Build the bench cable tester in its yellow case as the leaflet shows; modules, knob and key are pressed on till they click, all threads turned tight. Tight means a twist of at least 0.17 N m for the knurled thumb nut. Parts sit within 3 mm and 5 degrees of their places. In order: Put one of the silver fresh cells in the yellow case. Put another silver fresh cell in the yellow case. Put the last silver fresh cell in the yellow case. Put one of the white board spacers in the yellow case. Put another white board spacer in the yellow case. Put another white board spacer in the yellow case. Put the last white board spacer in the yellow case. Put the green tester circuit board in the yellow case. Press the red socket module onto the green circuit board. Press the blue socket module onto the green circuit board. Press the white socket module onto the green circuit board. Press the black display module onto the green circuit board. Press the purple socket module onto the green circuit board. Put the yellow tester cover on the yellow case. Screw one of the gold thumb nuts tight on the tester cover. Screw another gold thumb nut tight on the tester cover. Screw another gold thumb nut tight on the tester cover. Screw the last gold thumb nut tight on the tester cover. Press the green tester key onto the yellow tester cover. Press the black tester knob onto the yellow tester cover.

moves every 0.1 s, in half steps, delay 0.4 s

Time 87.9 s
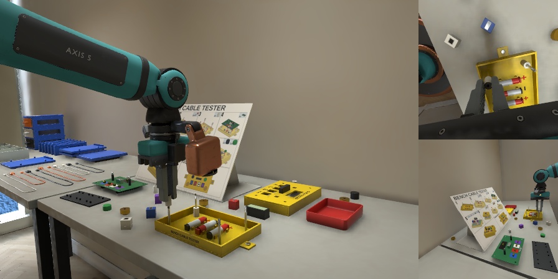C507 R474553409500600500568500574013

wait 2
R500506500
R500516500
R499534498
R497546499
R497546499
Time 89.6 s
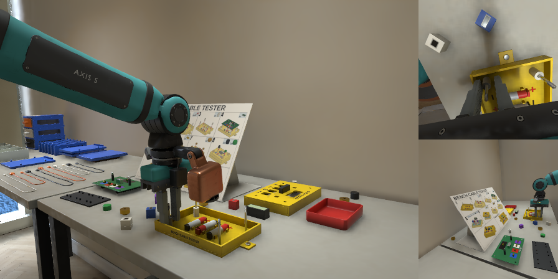C507 R475565410500600500568500574022

R494424530500500500509
R483434561
R473456592
R466480622
R460492641
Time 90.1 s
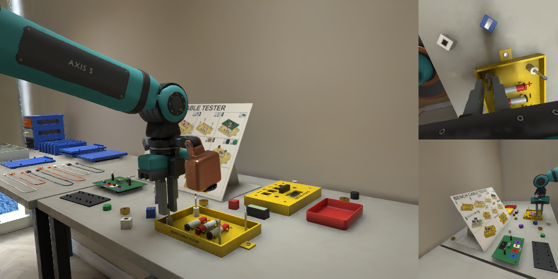C507 R474556410500600500568500574020

R459498648
R456500651
R457500651
R457500651
R459500648
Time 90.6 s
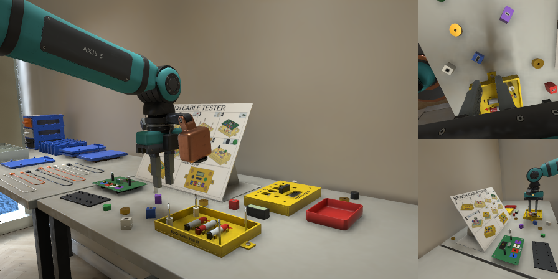C507 R468549433500600500568500574025

R460506639
R467528611
R477550578
R489556542
R495546517
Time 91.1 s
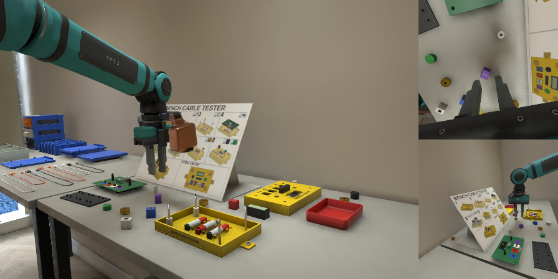C507 R459549468501600499568500574025

R499526503
hold
hold
hold
hold
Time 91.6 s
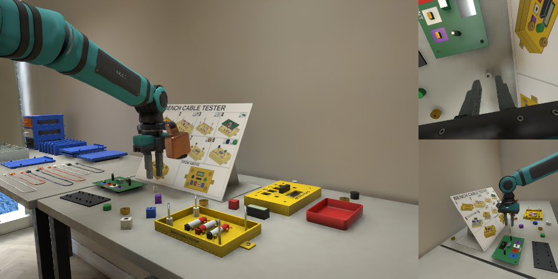C507 R456558478500600500568500574025

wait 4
R501510496
R501522496
R501534496
R501534497
R499524498
R499510498500500500485
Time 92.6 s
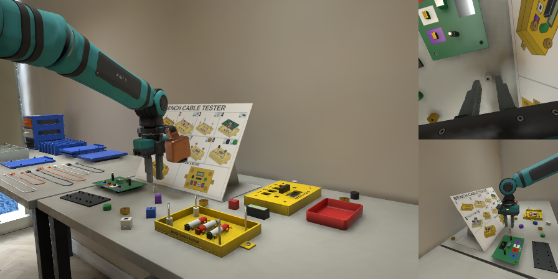C507 R456561478500600500568500574025

hold
hold
hold
R499494498
R499486498
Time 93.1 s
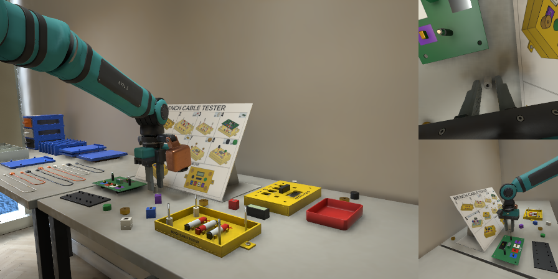C507 R456566478500600500568500574013

R501476497
R502462495
R507450489
R520432472
R537422449
R560426417
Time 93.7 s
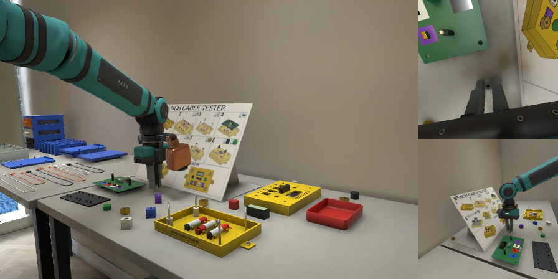C507 R456564478500600500568500574013

R577442394
R589466380
R594482376
R595494373
R595498373
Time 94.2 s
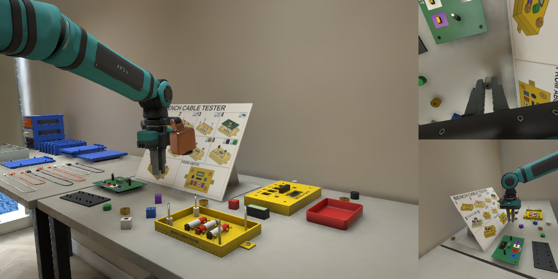C507 R463550469500600500568500574013

R595498371
R597498371
R597498371
R597500371
R594502374
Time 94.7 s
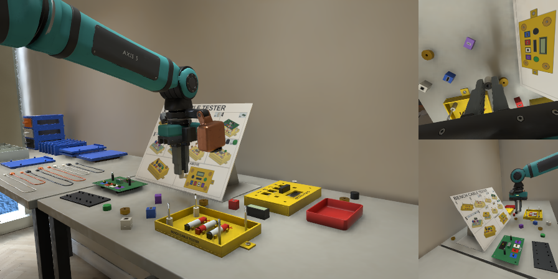C507 R483547443499600501568500574013

R590502377
R581504391
R568504408
R548508437
R530510460
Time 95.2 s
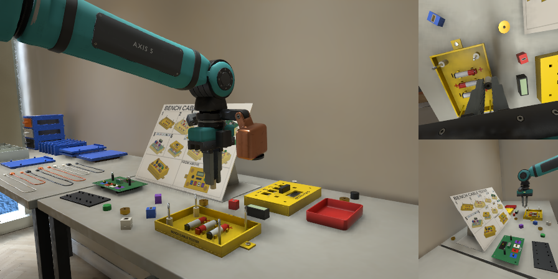C507 R503547416499600501568500574013

R514508480
hold
hold
hold
hold
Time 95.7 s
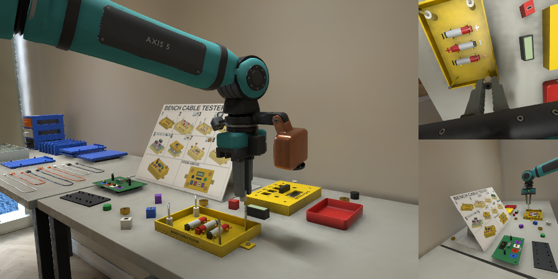C507 R515549401500600500568500574013

hold
R498498501
R496498501
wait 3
R497502499
R497506499
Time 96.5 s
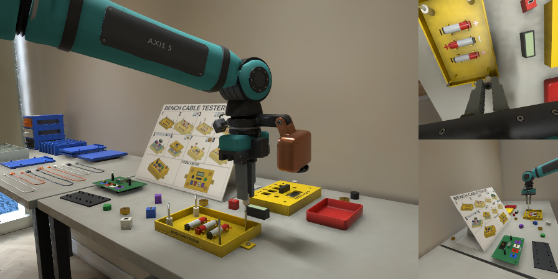C507 R515549401500600500568500574013

R497508499
R497506499
R499506498
R499506498
R500512500
R498518501
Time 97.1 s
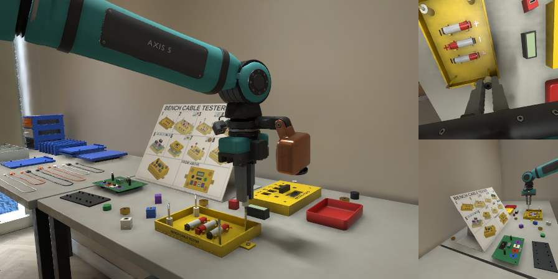C507 R515551401500600500568500574013

R497520499
R497518499
hold
hold
hold
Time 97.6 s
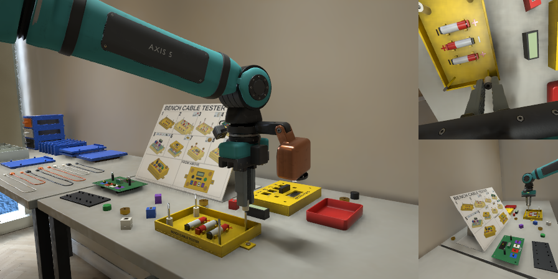C507 R515554401500600500568500574013

hold
R497508499
R497518499
R497534499
R498544501
R498544501
R500536500
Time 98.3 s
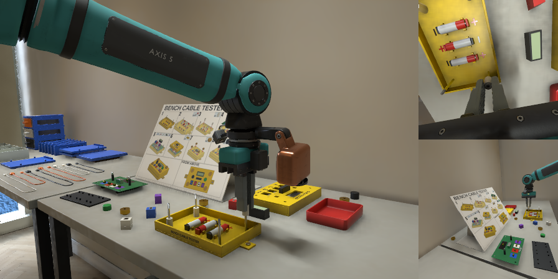C507 R515556401500600500568500574013

R499518498
R497508499500500500510
R497500499500500500503
R501498502
R501488502
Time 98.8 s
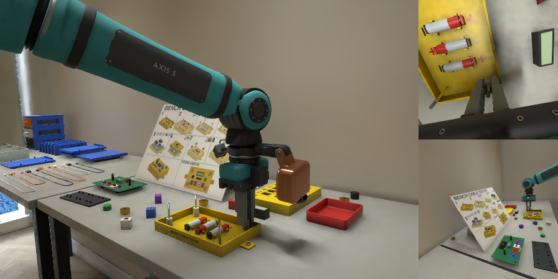C507 R515565401500600500568500574013

R497474499
R497460499
R500452500
R501432502
R501406502
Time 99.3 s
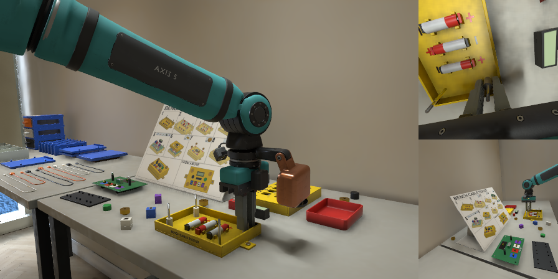C507 R515565401500600500568501574016

R503374503
R508356506
R514356510
R517366513500496500509
R522384515499478496500
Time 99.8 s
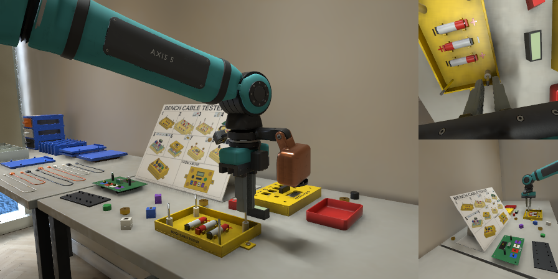C507 R515551401500600500568500574016

R525396517496456495500
R531408521495432493500
R537414527495418491500
R548422534496410489500
R554430540498406488500
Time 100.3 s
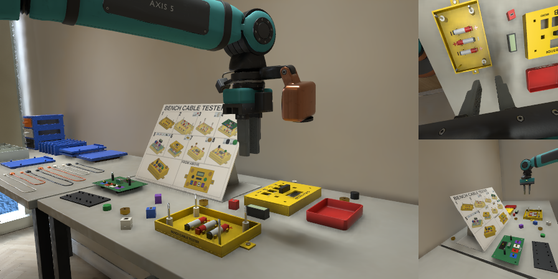C507 R520521404502600499560500580025

R563444548500406487500
R570458554502406489500
R576476558502408489500
R578488560504408488500
R576496560507408489500
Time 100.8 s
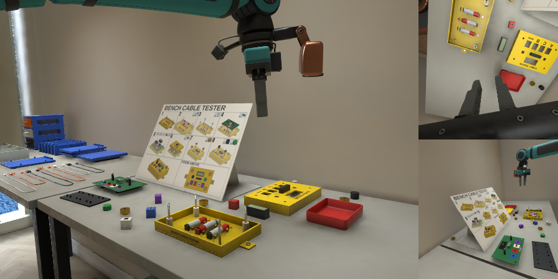C507 R528506410509600499506500600025

R575496563509406488500
R574496561509406490500
R575498563510408492500
R572500561511408494500
R571500562511408496500
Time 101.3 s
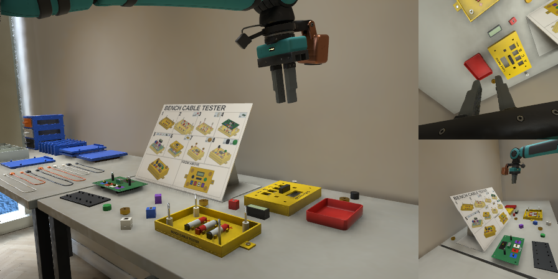C507 R544502423514599510442500581025

R570502560511414496500
R564502556512424498500
R549506544508448499500
R531508529504470501500
R514506514
